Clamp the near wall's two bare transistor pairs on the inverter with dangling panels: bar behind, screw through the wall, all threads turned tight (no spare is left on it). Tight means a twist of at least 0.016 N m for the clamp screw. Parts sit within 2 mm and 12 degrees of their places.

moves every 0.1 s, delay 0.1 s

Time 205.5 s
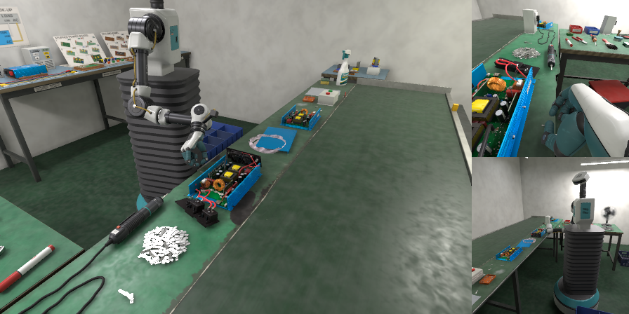C528 R466631475535584458431493428002t517535607i518559608m507544574r490541566l478539560e395596548

R500512499499497499500
R500512500
R500507500500499500500
R500504501
R500503501
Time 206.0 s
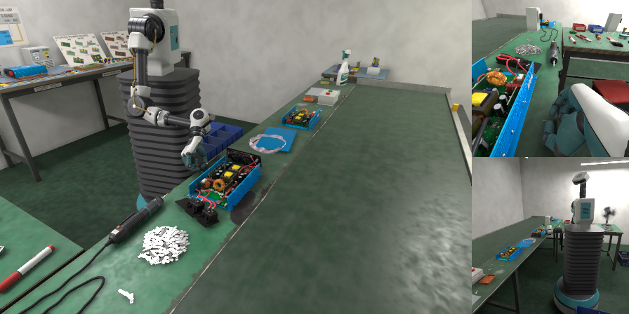C528 R466636475537583459433493426002t517535607i518559608m507544574r490541566l478539560e394596549

R500501501
hold
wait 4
R499499501
hold
R500500501
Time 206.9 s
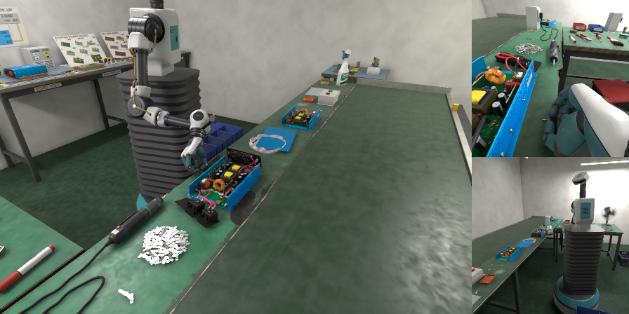C528 R466637475537583459433493426002t517535607i518559608m507544574r490541566l478539560e394596550

hold
R500500501
R500500501501500501500
R499500501
R500498501500500500500
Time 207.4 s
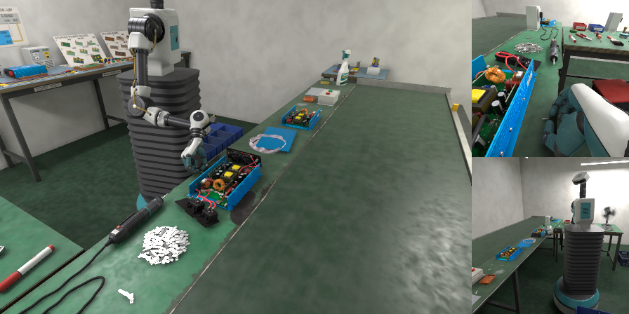C528 R466637475537584460433493426002t518535606i518559608m507544574r490541566l478539560e394596550

hold
Rt500501500
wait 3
Rt500504500i501495500
hold
Ri500495500
Rt500503500i500496500
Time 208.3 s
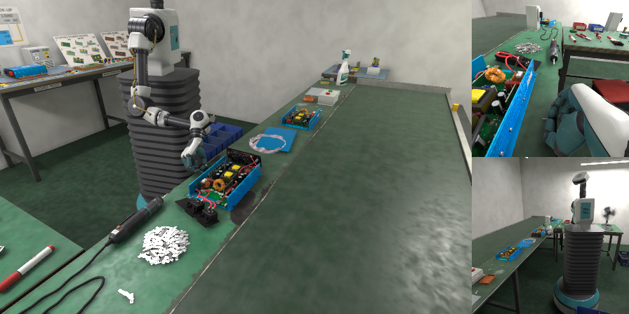C528 R466637475537584459433493426000t518539606i519555608m507544574r490541566l478539560e394596550

Rt500499499i500499499
Rt501502498i501497498m500500498r500500498l501501498
Rm500500497r500500497
Rt500503498m500500497r500500497l501500497
Rm500500497r500500497l500500498
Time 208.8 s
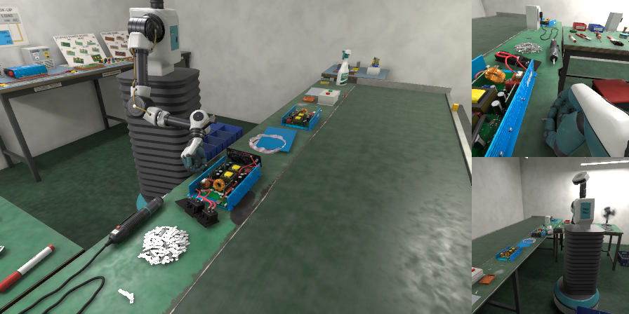C528 R466637475537584459433493426000t518539606i519553607m507544572r490541564l479539558e394596550

Rm500500497r500500497l500500498
Rt500502499i500498499m500500497l500501498
Rr500501498
Rr500501499
hold
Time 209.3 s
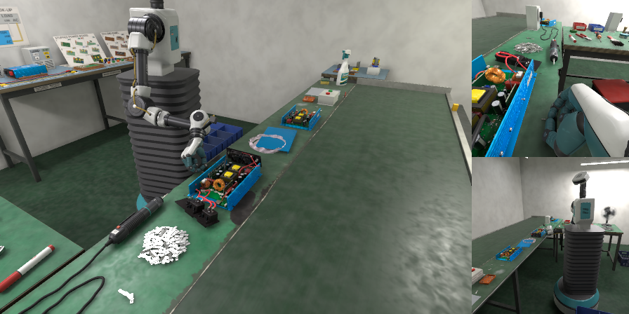C528 R466637475537584459433493426000t518539606i519553608m507544567r490541560l479540555e394596550

R500498500502500502500
R500498500504500505500
R501498500505500506500
R501498501506501506500
R500498501504501505500
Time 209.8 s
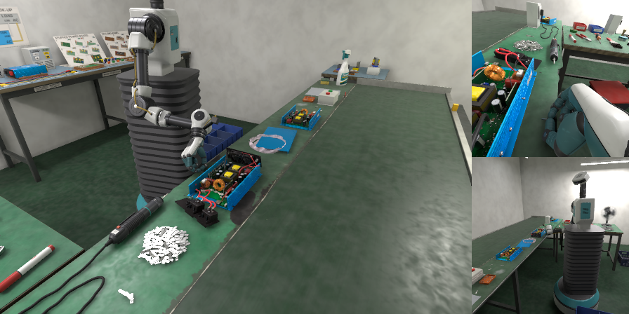C528 R466637475532587463434493425000t518539606i519553608m507544567r490541560l479540554e396596549

R500498501
hold
hold
R500496500
R500493500500500499500
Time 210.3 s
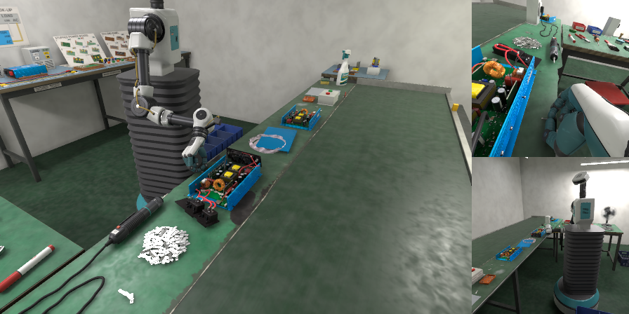C528 R466637475528590466434493426000t518539606i519553608m507544567r490541560l479540554e398596548

R501492500499498498500
R501494500498497496500
R502495500497497495500
R502495500497497495500
R503494499497496495500
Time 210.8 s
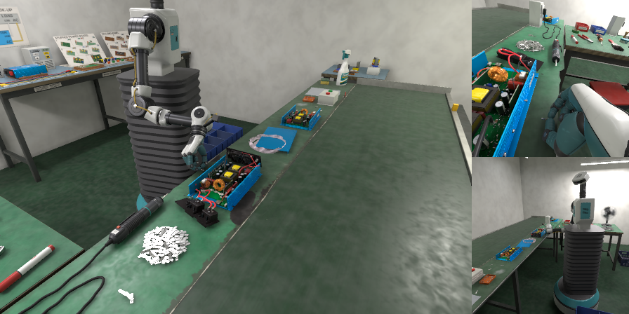C528 R467635474533588465435494424000t518539606i519553608m507544567r490541560l479540554e395595547

R502494499497496495500
hold
hold
R501498501
hold
hold
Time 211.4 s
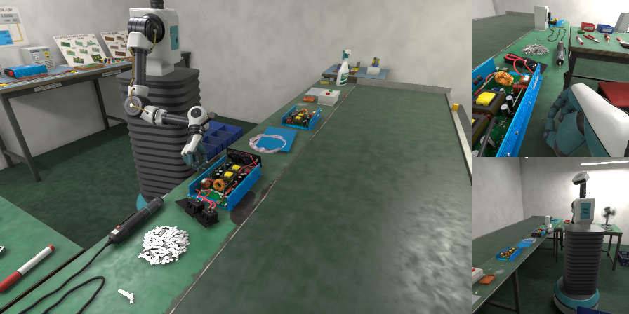C528 R468633474540584464439495421000t518539606i519553608m507544567r490541560l479540554e392595546

hold
R503499499
R506499497499500500500
R508498496
R509498496
R509499496
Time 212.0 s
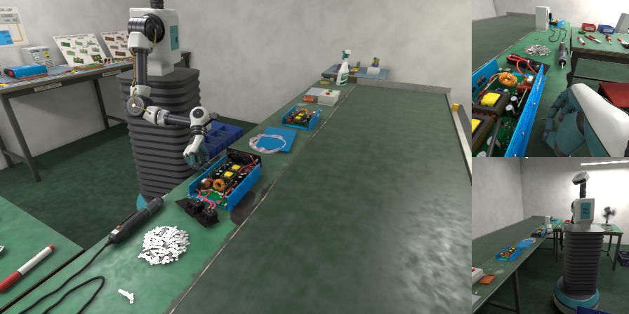C528 R471633472540584463439495421000t518539606i519553608m507544567r490541560l479540554e394595547

R508499497
R505499498
R504498499
R503498499
R502498499
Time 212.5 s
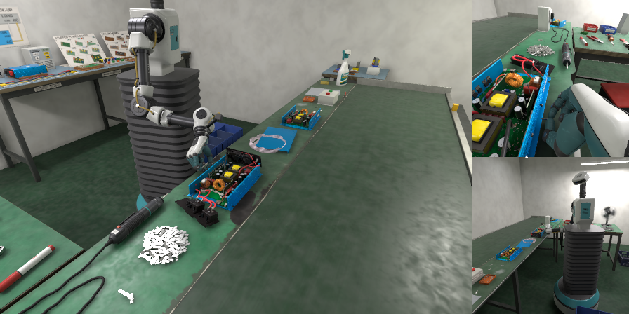C528 R474633471540584463439495421000t518539606i519553608m507544567r490541560l479540554e399595546

R502499500
R502498500
R502498500
hold
R501498500
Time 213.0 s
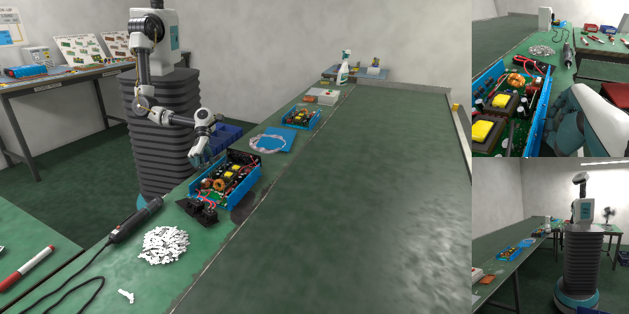C528 R475634470540584463439495421000t518539606i519553608m507544567r490541560l479540554e400595546

hold
hold
R500499501
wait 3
R500498501
hold
R501498501
hold
R501498501
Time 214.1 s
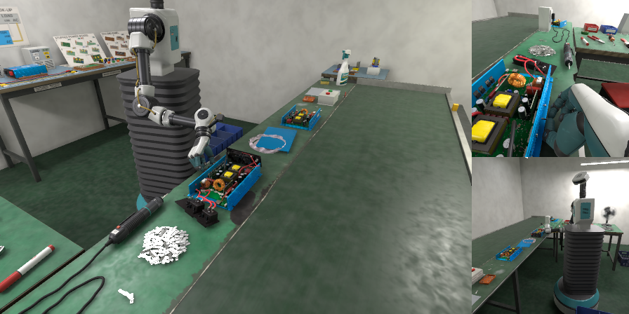C528 R475634470540584463439495421000t518539606i519553608m507544567r490541560l479540554e401595546

R500498501500501501500
hold
R500498501500500500500
hold
R500498500
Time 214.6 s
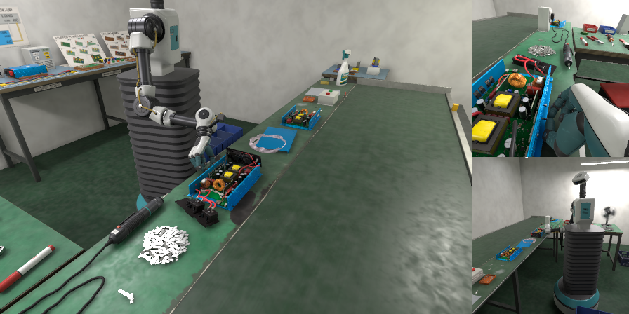C528 R476633470539584463438494422000t518539606i519553608m507544567r490541560l479540554e402595546

hold
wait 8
R501498500
hold
hold
R500498501
